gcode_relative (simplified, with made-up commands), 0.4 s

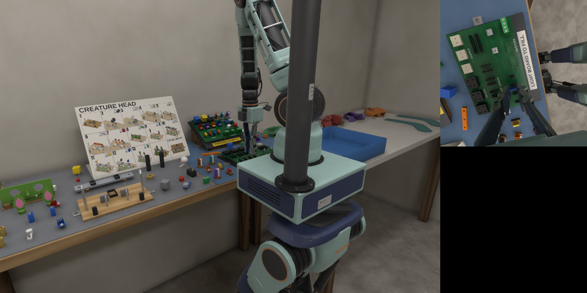R 370 -116 66, 0 0 -100, -100 0 0, 18. Base. Camera -444 580 448, 79 -53 -33, -56 -82 -3

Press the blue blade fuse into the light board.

G91 G1 X-0.3 Y-0.3 Z-2.2 A0.2 B0.0 C-0.3 S0.0
